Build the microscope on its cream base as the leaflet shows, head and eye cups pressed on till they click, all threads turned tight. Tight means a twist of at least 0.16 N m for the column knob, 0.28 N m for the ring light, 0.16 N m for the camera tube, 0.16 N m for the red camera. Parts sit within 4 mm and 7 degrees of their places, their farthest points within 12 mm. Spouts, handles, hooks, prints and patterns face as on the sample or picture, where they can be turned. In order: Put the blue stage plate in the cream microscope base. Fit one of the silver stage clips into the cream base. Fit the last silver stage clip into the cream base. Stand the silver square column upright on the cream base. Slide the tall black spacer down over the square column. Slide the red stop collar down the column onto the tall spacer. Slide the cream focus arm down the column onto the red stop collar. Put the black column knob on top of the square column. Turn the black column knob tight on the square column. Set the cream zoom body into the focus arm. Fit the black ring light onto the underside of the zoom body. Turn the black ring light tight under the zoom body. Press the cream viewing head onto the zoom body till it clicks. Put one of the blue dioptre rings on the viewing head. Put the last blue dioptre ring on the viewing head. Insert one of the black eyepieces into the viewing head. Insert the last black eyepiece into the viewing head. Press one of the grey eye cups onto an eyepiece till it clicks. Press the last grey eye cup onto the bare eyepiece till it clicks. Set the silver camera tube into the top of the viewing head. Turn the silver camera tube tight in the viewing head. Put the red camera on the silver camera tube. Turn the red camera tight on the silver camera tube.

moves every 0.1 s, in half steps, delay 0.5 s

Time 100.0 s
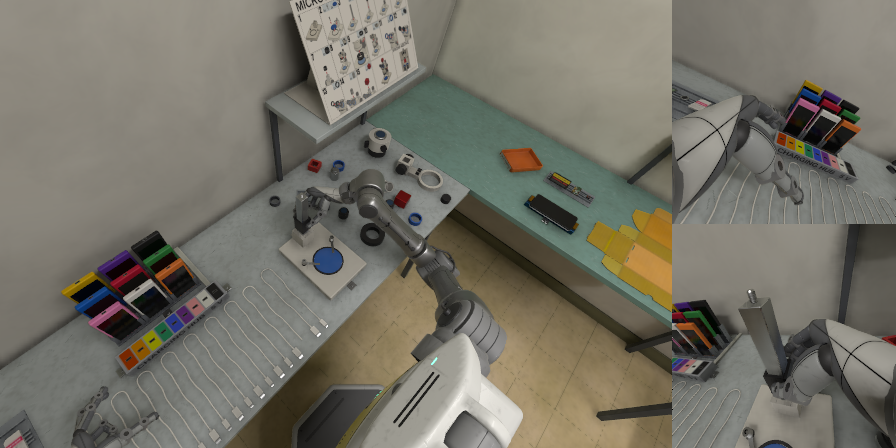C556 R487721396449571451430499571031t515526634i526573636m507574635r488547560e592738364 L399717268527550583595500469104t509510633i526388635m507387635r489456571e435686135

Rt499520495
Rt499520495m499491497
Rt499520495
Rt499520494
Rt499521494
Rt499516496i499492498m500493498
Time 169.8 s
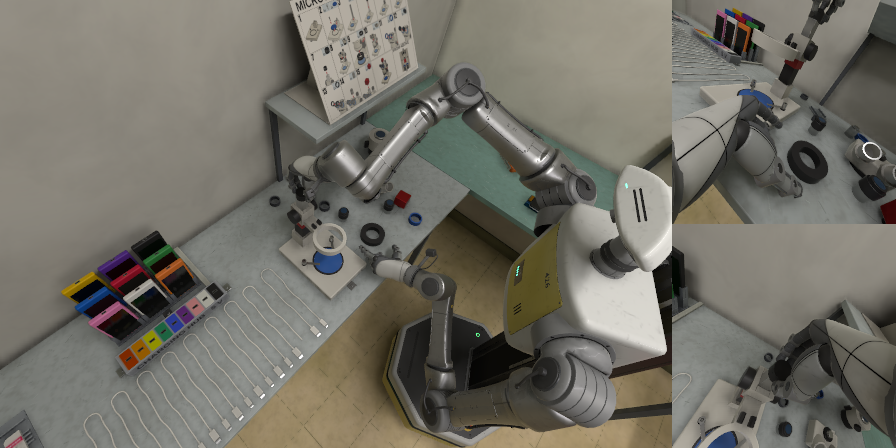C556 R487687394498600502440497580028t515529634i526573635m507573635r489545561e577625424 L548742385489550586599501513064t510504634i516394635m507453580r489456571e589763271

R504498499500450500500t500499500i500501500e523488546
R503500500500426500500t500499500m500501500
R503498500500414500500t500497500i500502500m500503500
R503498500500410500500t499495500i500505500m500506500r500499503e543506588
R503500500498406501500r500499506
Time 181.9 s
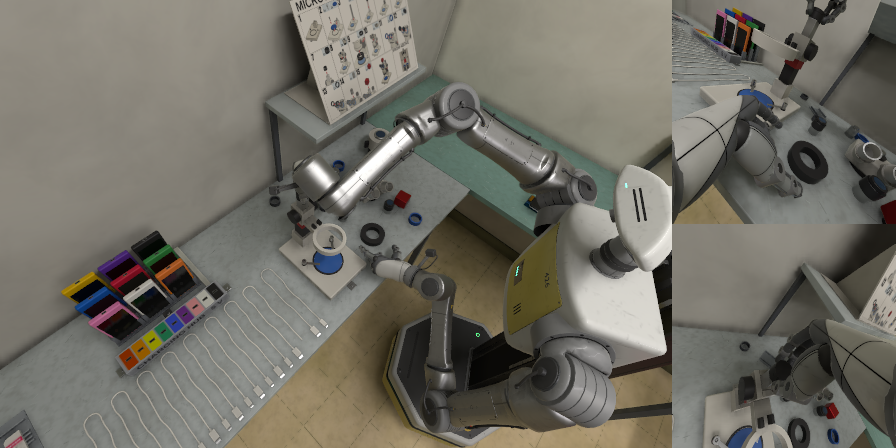C556 R486688394499600504484496599028t515529634i527572635m506573636r489546560e570625408 L548742385489550586599501513064t510504634i516394635m507453580r489456571e589762270

Rt502523493
Rt502522493r500501497
R500498497t502522493r500501497
R502498499500502500500t502526491i498484495m500488495r500501497
R502498499500510500500t503533488i497481494m500485494
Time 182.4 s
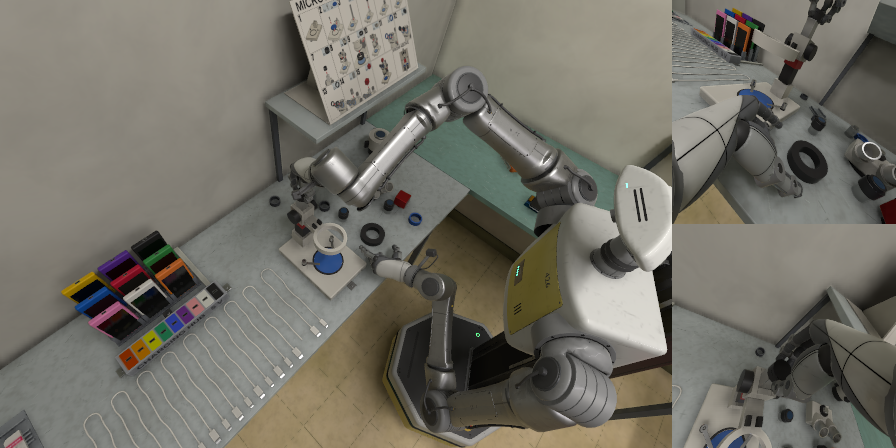C556 R487688394498600504448496585027t515529634i526574636m506572636r489544567e576622418 L548742385489550586599501512064t510504634i516394635m507453580r489456571e589763271

R500498497500522500500t503534487i497480494m500484494r500501498
R500498497500528500500t503534487
R500498497500528500500t503534487m500485494r500501499e484506467
R502498499500528500500t503535487r500501499
R503498500500530500500t503535487
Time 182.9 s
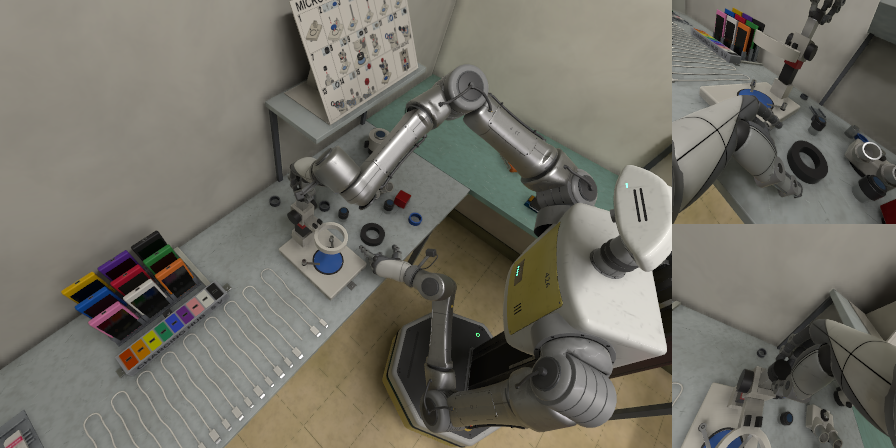C556 R487688394498600504446496584027t515530634i526574636m506572635r489545563e576622419 L548742385489550586599501513064t510504634i516394635m507453580r489456571e589763271

R502498499501532502500t503535486
R500498500501530502500t503535486
R500500500500520500500t503535486
Rt503535486i496483494
R504498499t503535486
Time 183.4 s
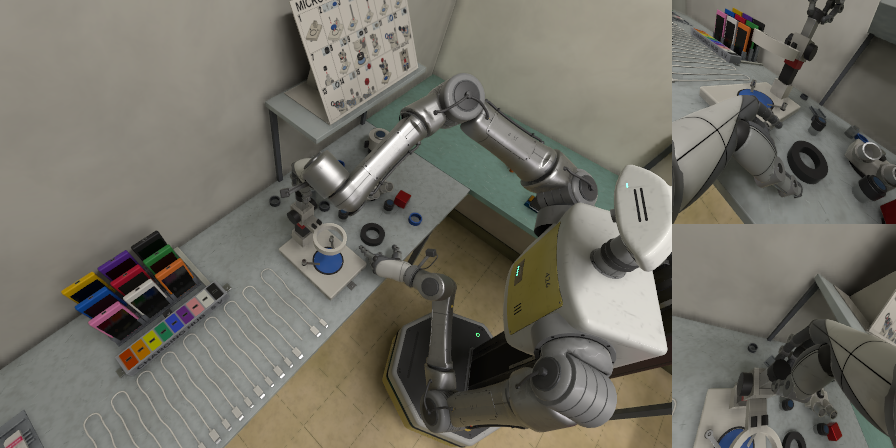C556 R487688394499600503470497595026t515530634i528573636m507571635r489546560e573623413 L548742385489550586599501513064t510504634i516394635m507453580r489456571e589762271

Rt503534486
Rt503534486
Rt503534486
R504498502t503534486
Rt503534486
Rt503534486
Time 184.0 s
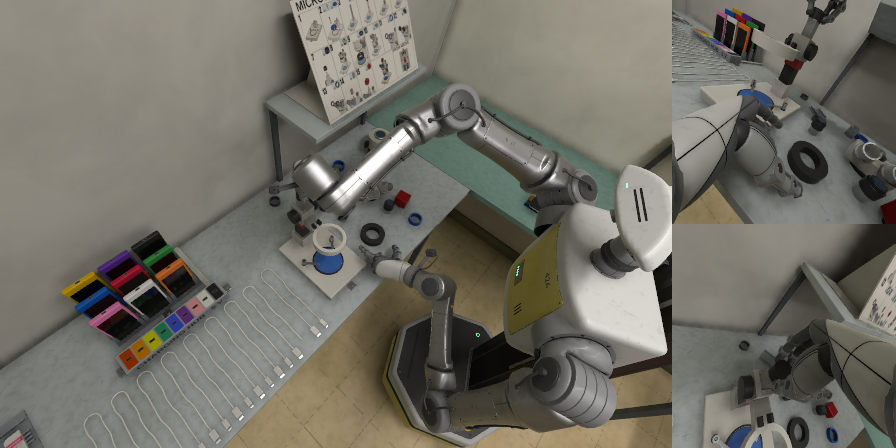C556 R487688394500600503485497599026t515530634i528572635m506572636r489546560e570625407 L548742385489550586599501513064t510504634i516394635m507453580r489456571e589762270

Rt503534486
Rt503534486
Rt503534486
R504498502500500500500t501518495i497491498m500491497
R504496502500494500500t500501500i500499500m500499500
R504496502500494500500t500499500i500501500m500501500
hold
R504492499i500501500m500501500
R504484499t500501500i500501500m500501500
R504472502t500497500i500505500m500505500r500500501
R507464502500498500500t499493499i499508499m500508499r500498505
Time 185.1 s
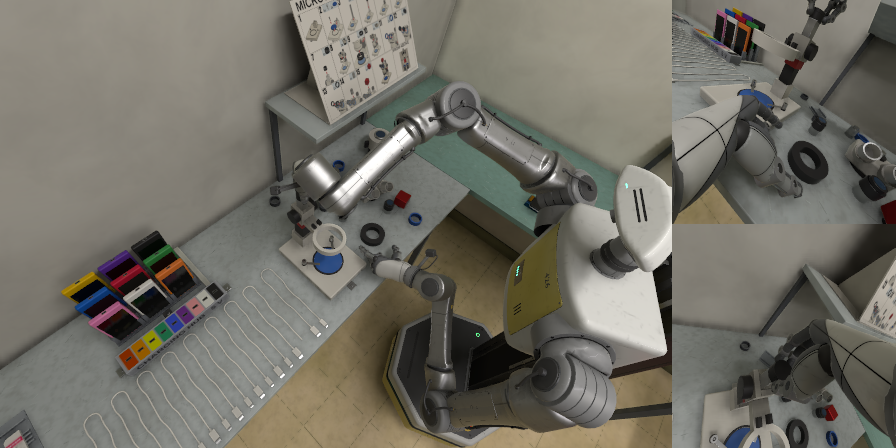C556 R487688394500600504482496598029t515528635i529572636m507573636r489546560e571625408 L548742385489550586599501513064t510504634i516394635m507453580r489456571e589762270

R516474508500492500500t500497499i498503500m500503500e515480513
R529496518499484498500t500497500i498503500m500503500r500499506
R545522531499474496500t499496500i498504500m500504500r500499505
R556544545499468493500t499493500i499508500m500508500r500499505
R561554556499466493500t498490500i499510500m500510500
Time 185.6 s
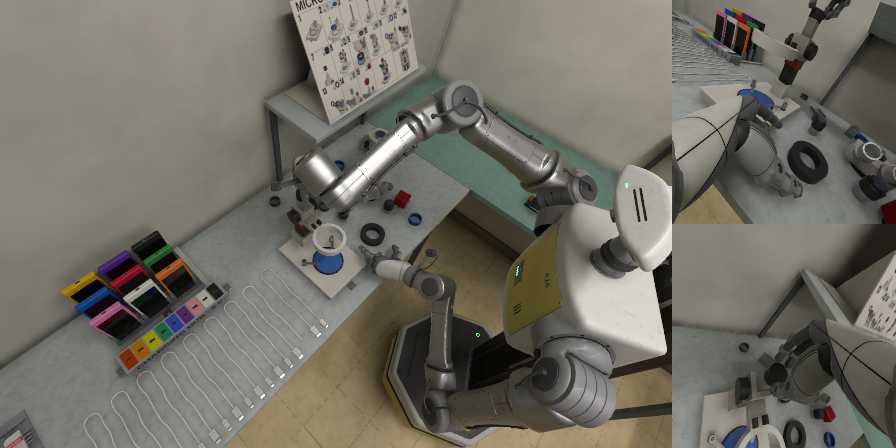C556 R487684395500600504482496598035t514525635i529577636m507577636r489546561e572623409 L548742385489550586599501513064t510504634i516394635m507453580r489456571e589762270

R560554564498464494500t498489500i500510500m500511500r500500502
R558548571498464494500t498489500i500511500m500511500e560512593
R555542577499464496500t498489500i500511500m500511500r500500501e564514589
R550534583500466497500t498489500i500511500m500511500e569518586
R546528588500468497500t498489500i500511500m500511500
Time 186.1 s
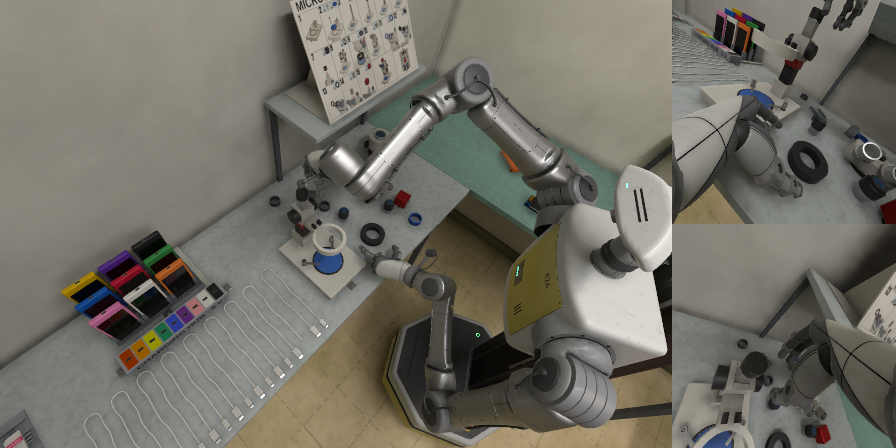C556 R497688402502600504461497592052t513517634i526586635m507586636r489544570e579619422 L548742385489550586599501512064t510504634i516394635m507453580r489456571e589762270

R546524591502468499500t499491500i500509500m500509500
R544522592504470499500
R546522591504470499500e580524560
R549524589506470498500e581520551
R552526583506470498500e581522546
